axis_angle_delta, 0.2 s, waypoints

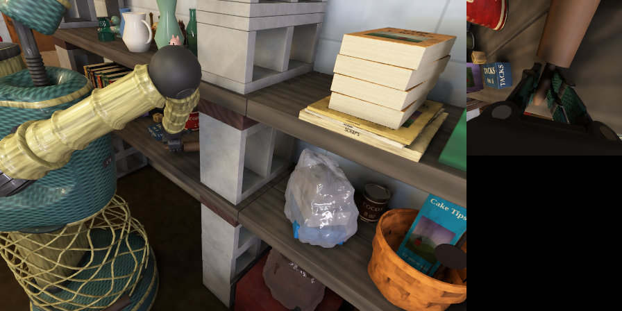R 343 327 29, -17 61 -77, 26 -72 -64, 22. Camera 699 -748 701, -6 84 -54, 99 10 5

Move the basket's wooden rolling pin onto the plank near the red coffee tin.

position: -0.1 0.1 0.0; rotation: -0.14 0.99 -0.02 0.7; gripper: 3.2
